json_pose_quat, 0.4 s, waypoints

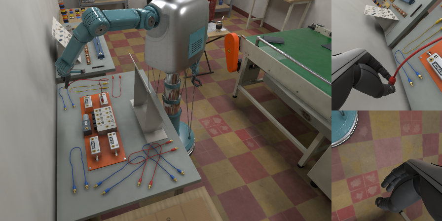R -21 -416 604, -68 -22 -70, 73 -11 -67, 25, tips 15 27 124, 21 67 125, 4 67 126. L 309 630 1041, 12 13 -98, -93 37 -6, 2, tips 11 -34 125, 17 -58 126, 7 -45 63. Base. Camera -775 1130 1795, 44 -60 -67, -80 -60 2
{"right": {"position": [-0.021, -0.416, 0.604], "rotation": [0.172, -0.659, -0.645, 0.347], "gripper": 0.025, "thumb": [0.015, 0.027, 0.124], "index": [0.021, 0.067, 0.125], "middle": [0.004, 0.067, 0.126]}, "left": {"position": [0.309, 0.630, 1.041], "rotation": [0.087, -0.562, 0.822, 0.022], "gripper": 0.002, "thumb": [0.011, -0.034, 0.125], "index": [0.017, -0.058, 0.126], "middle": [0.007, -0.045, 0.063]}, "base": [0.000, 0.000, 0.000]}

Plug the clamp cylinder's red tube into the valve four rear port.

{"right": {"middle": [0.004, 0.067, 0.125]}, "left": {"position": [0.273, 0.604, 0.986], "rotation": [-0.039, -0.694, 0.716, -0.064], "gripper": 0.000, "thumb": [0.013, -0.044, 0.122], "index": [0.017, -0.049, 0.123]}}
